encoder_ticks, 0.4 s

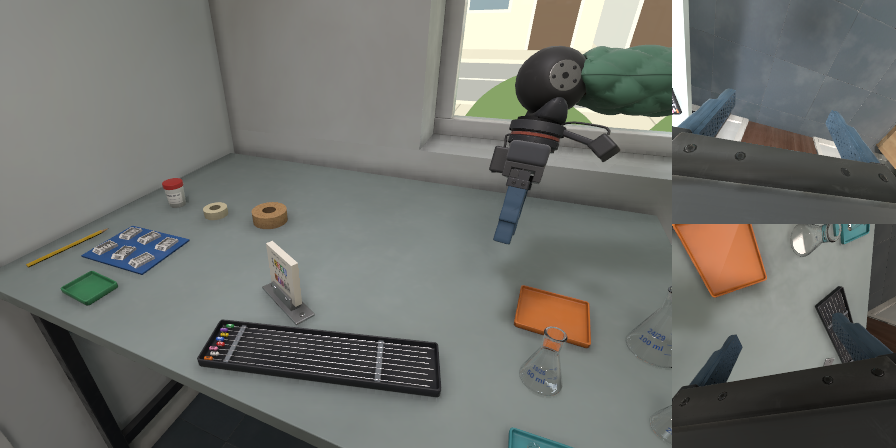R joints 66 94 -64 107 112 -80 21, 598 -632 143, 11 38 -92, 15 91 39, 110. L joints 104 25 -86 101 104 -97 77, 714 -45 299, 0 0 -100, 0 100 0, 110. Torso joints 543. Camera 660 -105 435, 31 -81 -50, -94 -34 -3
2801,3119,1314,3265,3325,1143,2289,110,3232,2328,1074,3192,3234,940,2928,110,543

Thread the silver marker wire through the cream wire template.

2819,3090,1300,3264,3325,1146,2296,110,3232,2329,1074,3193,3234,940,2929,110,543
